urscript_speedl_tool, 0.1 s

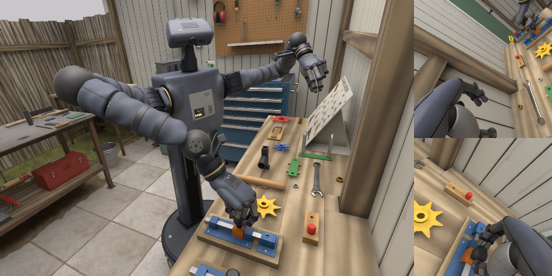R 51 422 410, -1 100 0, 87 1 -50, 22, tips 15 26 124, 24 63 125, 6 64 126, -10 43 56, -22 41 51. L 392 206 809, 28 92 -26, 15 23 96, 47, tips 15 -16 124, 24 -78 126, 7 -78 125, -10 -40 66, -21 -39 59. Base. Camera 508, -3 42 90, 100 8 0

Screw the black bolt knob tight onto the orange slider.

speedl(in_tool([-0.008, 0.006, 0.000, -0.02, -0.02, 1.35]), a=5) # right
rq_move(235) # right
set_thumb([0.000, 0.000, 0.000]) # right
set_index([0.000, 0.000, 0.000]) # right
set_middle([0.000, 0.000, 0.000]) # right
set_ring([0.000, 0.000, 0.000]) # right
set_little([0.000, 0.000, 0.000]) # right
speedl(in_tool([0.003, 0.002, 0.001, 0.00, 0.00, 0.00]), a=5) # left
rq_move(128) # left
set_thumb([0.000, 0.000, 0.000]) # left
set_index([0.000, 0.000, 0.000]) # left
set_middle([0.000, 0.000, 0.000]) # left
set_ring([0.000, 0.000, 0.000]) # left
set_little([0.000, 0.000, 0.000]) # left
set_base([0.000, 0.000, 0.00])
